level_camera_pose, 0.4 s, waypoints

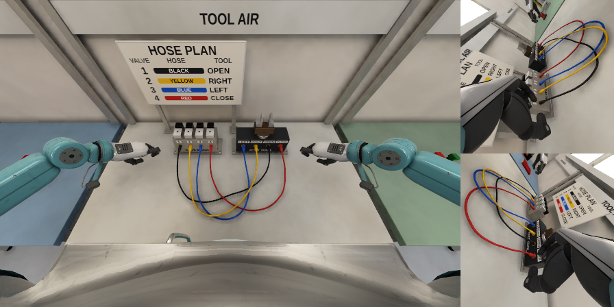R 306 483 311, 4 94 34, -88 -12 46, 17, tips 17 25 106, 17 70 107, 7 43 74. L -306 483 311, -4 94 33, -89 12 -44, 17, tips 17 -24 106, 17 -69 107, 6 -44 74. Base. Head 0 56. Camera 635, 0 82 57, 100 0 0
R577621328504594534412488546017t500500500i500500500m500500500 L424621328496594533411512456017t500500500i500500500m500500500 B500500500 E500500

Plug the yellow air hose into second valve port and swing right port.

R578620327505594533412488547017t500500499i500499500 L423620327496594533411512455017t501500500
